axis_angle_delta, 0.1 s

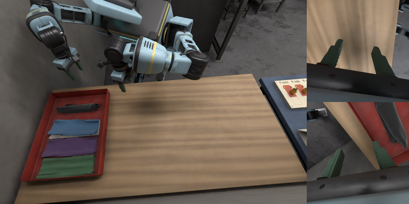R 507 -155 1034, 0 0 -100, 99 11 0, 60. L 472 124 1033, 1 -1 -100, -99 -12 -1, 60. Base. Camera 806 442 1597, -45 -24 -86, -41 91 -4

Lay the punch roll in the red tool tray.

right position: -3.2 1.6 0.3; rotation: 0.00 0.00 -1.00 2.5
left position: -1.9 2.6 0.3; rotation: 0.00 0.00 -1.00 3.0
base: 0.0 0.0 0.0
